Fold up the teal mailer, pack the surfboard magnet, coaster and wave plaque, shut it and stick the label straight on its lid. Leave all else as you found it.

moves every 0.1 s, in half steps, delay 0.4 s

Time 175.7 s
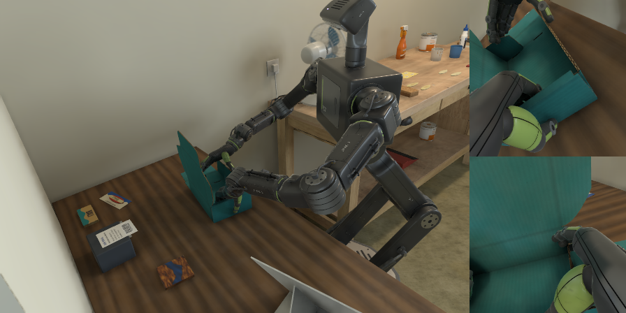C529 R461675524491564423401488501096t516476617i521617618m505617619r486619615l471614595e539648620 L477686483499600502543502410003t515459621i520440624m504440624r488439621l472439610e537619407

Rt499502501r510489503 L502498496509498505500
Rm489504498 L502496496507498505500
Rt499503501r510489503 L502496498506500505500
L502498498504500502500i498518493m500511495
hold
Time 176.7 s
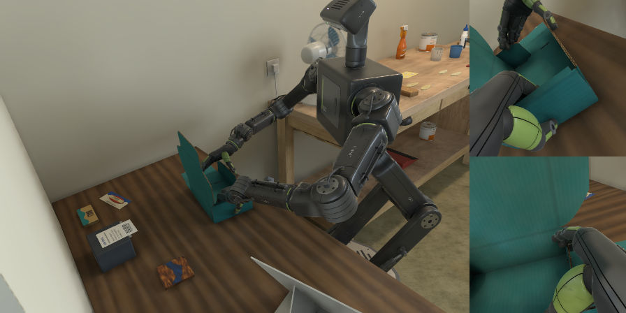C529 R461675524492564423401488501096t515477617i521617618m505616619r487618615l471614595e539648620 L477685482494599514542515410003t515459621i520441625m505440624r488439620l472439609e542622404

Rm488506497r511488504 L510498503482498530500t502485494i499512495m499508496l501502499
L510498503482500532500t502486495i499511496
L510498503482500532500t502487495i500510496
L508500503482500532500m501507496l500501500
Rm487506497 L506500503482498532500t501487495
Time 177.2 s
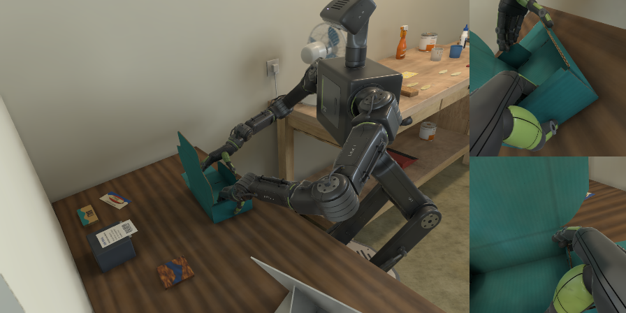C529 R461675524492564423401488501096t515477617i521617618m505616619r487618615l471614595e539648620 L477685482482598506541513410004t515460622i521441625m505441625r488439621l472439609e543620403

Rt500502501 L506500503482498532500i500509497
L506500503482500532500e520534504
Rm487506496r511487503 L506500503482500530500t501488496i499508498
L504504500490500519500
L502506500t501487495m500507497
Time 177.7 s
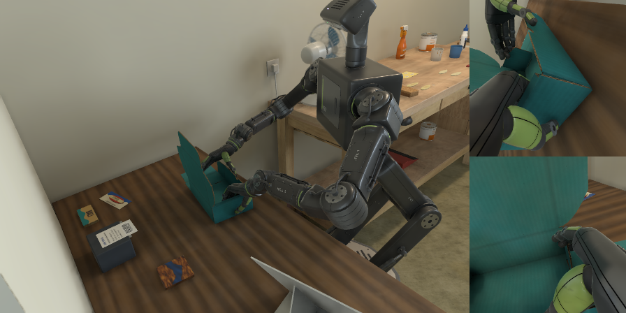C529 R461675524492564423401488500096t515477617i521617618m505617619r487618615l471614595e539648620 L478685483455589491538510408004t515461623i521441624m504441624r488440621l472439609e547626402

Rr511487504 L500508498t500486495
Rr511486504 L500512498498500502500
Rm486507496 L500516498
L500520498
hold
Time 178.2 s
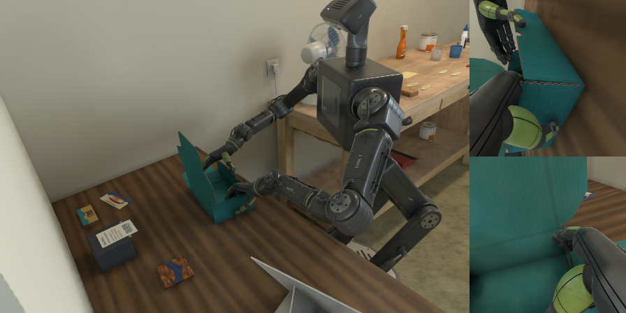C529 R461675524492564423401488500096t515477617i521617618m505616619r487618615l471614595e539648620 L478685483441579484537508408004t515461623i520442625m504442624r488440620l472440609e551633404

Lt502484494i500508497m500504499l500501500
hold
hold
Rt500502501m486508496 L500520496
Rr511485504 L500524496
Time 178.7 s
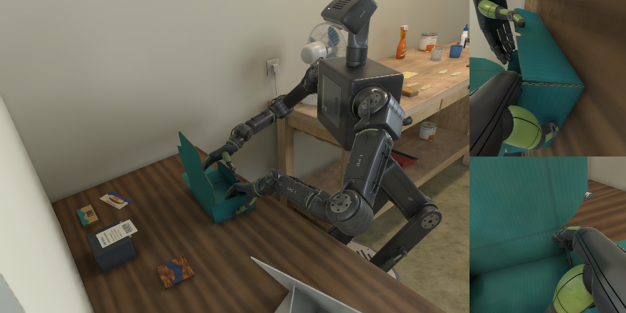C529 R462675524492564423401488501096t515477617i521617618m504616619r487618615l471614595e539648620 L478686483441579483538509408004t514461623i521442625m504442624r488440620l472440609e551633404

L500526496
L500526496
L500528496
Rm485507496
L500528496
Rm485507495
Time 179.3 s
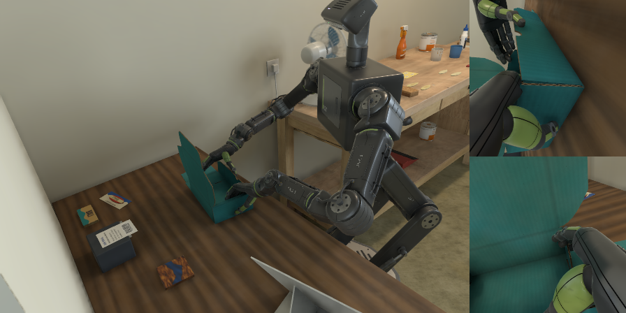C529 R462675524492564423401488501096t515477617i521617618m504617619r487618615l471614595e539648620 L478686483441579483538509408004t514462623i521443625m504442625r488440620l472440609e551633404

Rt501502500r511484504
hold
Rt501501500
Rm485508495
Rm485509495
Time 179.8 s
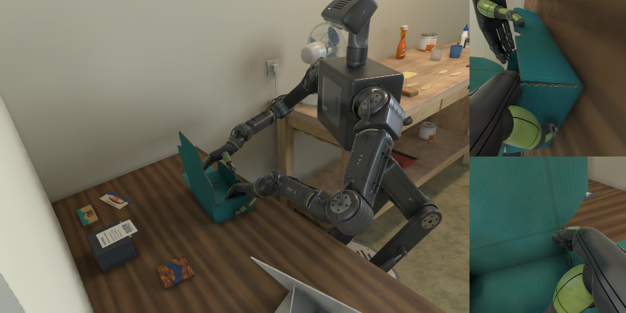C529 R462675524492564423401488501096t515477617i521617618m504616619r487618615l471614595e539648620 L478686483441579483538509408004t514462623i521443625m504442625r488440620l472440609e551634404

Rt500499500 L502522496
L502514498
R502502500r512485504 L502508496498504502500
R510502501r512485504 L503508492498508504500
R520500504 L503508488498514504500
R528500505m485509495 L504510484498518502500
R534500504 L502510480498518502500
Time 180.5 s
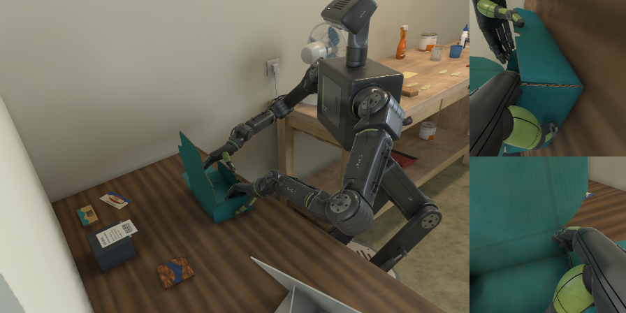C529 R462675525491564423401488501096t515478617i521617618m504616619r487617615l471614595e539648620 L478686483442579483538508408004t514462623i521442625m504442625r488440620l472440609e551633404

R534502504 L503510478500518502500
R530502503 L500510480500518502500
R524502501 L500508484500514502500
R516500500 L499508488498508502500
Rm486508496r511484505
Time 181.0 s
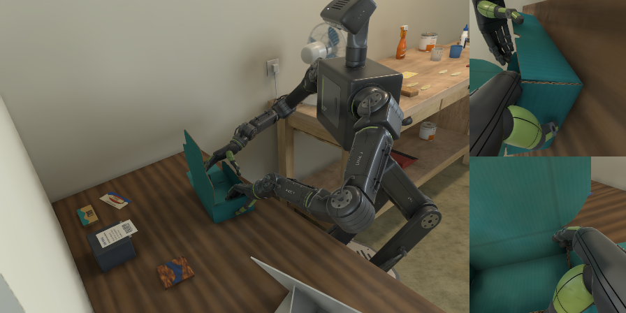C529 R467675526491564423401488501096t516477617i521617618m503618619r488618615l471614595e545649622 L478686481440579490526508404004t515461623i521442625m504442625r488440620l472440609e551626400

Rm487508496
Rm487507496
Rr510483504
hold
hold
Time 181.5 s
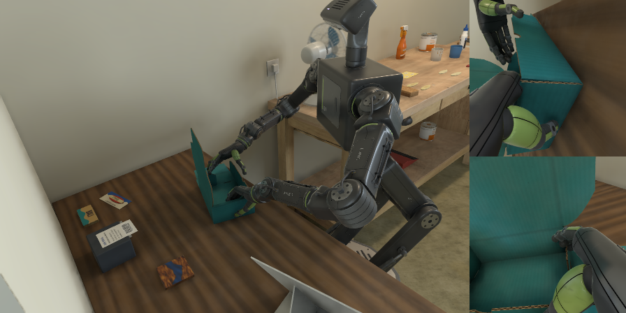C529 R471675527491564423401488501096t516477617i521617618m503618619r488618615l471614595e547650623 L479686480439579495518508402004t515461623i521441625m504442625r488440620l472440609e550622399

Lt501486494i500510496l501501500
Rm488507496
Rm488506495
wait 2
Rm500497503r498514492
Rr497514492
R502500500r496514492
Rr497513491
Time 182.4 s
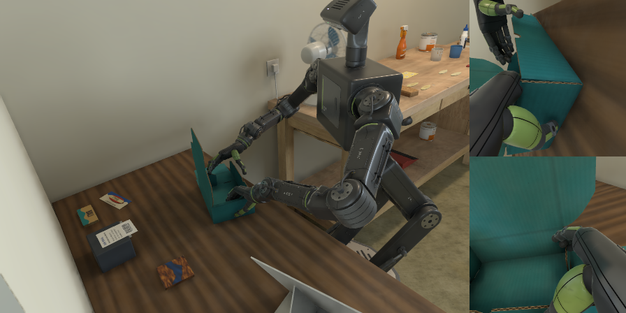C529 R471675527491564423401488501096t515477617i521617618m503617619r488617615l471614595e547650623 L478686480439579495518508402004t515461623i521441625m504442625r488440620l473441609e550622399

Rr499507495
Rr500503499
Rr500500502
hold
Rr499501500
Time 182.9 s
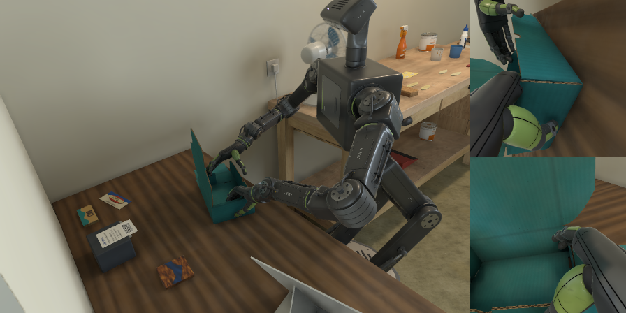C529 R471675527492564423401489501096t516477617i521617618m503614622r484636604l471614595e547650624 L478686480439579495518508402004t515461623i521441625m504442625r488440620l473441609e550622399

Rr499501499
hold
Lt500486495m501506497
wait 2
R502498498
R502498496
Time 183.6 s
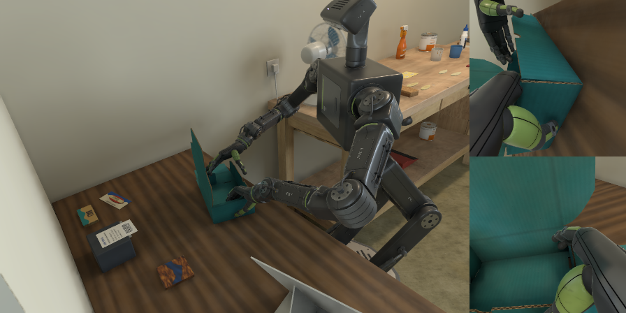C529 R471675527492563423401489501096t516477617i521617618m503614622r483638604l471614595e547649624 L478686480439579495518508402004t514461623i521442625m505442625r488440620l473441609e550622399

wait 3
R505498493 L501508494t500493498i499505499m500503499
R510496487 Lt500499500i500501500m500501500
R512496481 L501506494t500502500i500498500m500498500r500498500l500498500
R510492481 Lt500504500i500496500m500496500r500495500l500497500
R507472491 L501504494t500512500i500489499m500490499r500489501l500489500
